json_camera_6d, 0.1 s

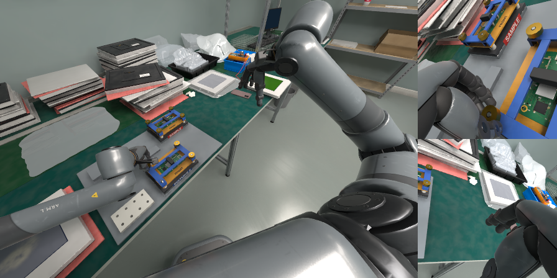R 147 -161 487, 0 66 75, -29 -72 63, 96, tips 17 -13 122, 29 106 123, 6 107 125, -18 107 121. L -257 108 575, -1 66 75, 28 72 -64, 18, tips 19 -29 123, 25 -64 125, 6 -63 124, -13 -40 65. Base. Camera 595, 0 -66 -75
{"right": {"position": [0.147, -0.161, 0.487], "rotation": [-0.957, 0.218, -0.191, -0.290, -0.721, 0.629], "gripper": 0.096, "thumb": [0.017, -0.013, 0.122], "index": [0.029, 0.106, 0.123], "middle": [0.006, 0.107, 0.125], "ring": [-0.018, 0.107, 0.121]}, "left": {"position": [-0.257, 0.108, 0.575], "rotation": [0.961, -0.198, 0.192, 0.276, 0.721, -0.636], "gripper": 0.018, "thumb": [0.019, -0.029, 0.123], "index": [0.025, -0.064, 0.125], "middle": [0.006, -0.063, 0.124], "ring": [-0.013, -0.040, 0.065]}, "base": [0.000, 0.000, 0.000]}

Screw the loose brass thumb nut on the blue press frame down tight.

{"right": {"position": [0.146, -0.161, 0.487], "rotation": [-0.957, 0.219, -0.191, -0.290, -0.721, 0.630], "gripper": 0.096, "thumb": [0.017, -0.013, 0.122], "index": [0.029, 0.106, 0.124], "middle": [0.006, 0.107, 0.125], "ring": [-0.018, 0.107, 0.121]}, "left": {"position": [-0.259, 0.107, 0.576], "rotation": [0.991, 0.103, -0.082, -0.132, 0.743, -0.656], "gripper": 0.003, "thumb": [0.019, -0.054, 0.114], "index": [0.024, -0.051, 0.120], "middle": [0.006, -0.054, 0.119], "ring": [-0.013, -0.040, 0.062]}, "base": [0.000, 0.000, 0.000]}
